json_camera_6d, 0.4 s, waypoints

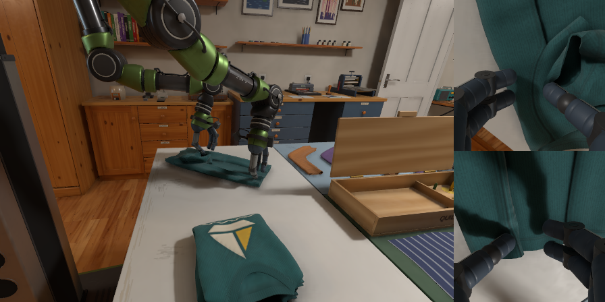R 101 66 735, 5 86 51, 43 -48 77, 26, tips 0 -22 145, 12 21 147, -12 21 146. L -80 -10 881, 10 86 50, -68 42 -60, 25, tips 0 22 145, 12 -20 146, -12 -20 147. Base. Camera 362, 3 -93 -37
{"right": {"position": [0.101, 0.066, 0.735], "rotation": [-0.902, -0.179, 0.393, 0.429, -0.479, 0.766], "gripper": 0.026, "thumb": [0.000, -0.022, 0.145], "index": [0.012, 0.021, 0.147], "middle": [-0.012, 0.021, 0.146]}, "left": {"position": [-0.080, -0.010, 0.881], "rotation": [0.724, 0.275, -0.632, -0.682, 0.425, -0.596], "gripper": 0.025, "thumb": [0.000, 0.022, 0.145], "index": [0.012, -0.020, 0.146], "middle": [-0.012, -0.020, 0.147]}, "base": [0.000, 0.000, 0.000]}

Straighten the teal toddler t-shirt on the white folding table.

{"right": {"position": [0.106, 0.059, 0.747], "rotation": [-0.902, -0.179, 0.392, 0.428, -0.479, 0.766], "gripper": 0.035, "thumb": [0.000, -0.026, 0.145], "index": [0.012, 0.026, 0.146], "middle": [-0.012, 0.025, 0.146]}, "left": {"position": [-0.064, -0.017, 0.896], "rotation": [0.724, 0.276, -0.632, -0.682, 0.426, -0.595], "gripper": 0.034, "thumb": [0.000, 0.026, 0.145], "index": [0.012, -0.025, 0.146], "middle": [-0.012, -0.025, 0.147]}, "base": [0.000, 0.000, 0.000]}
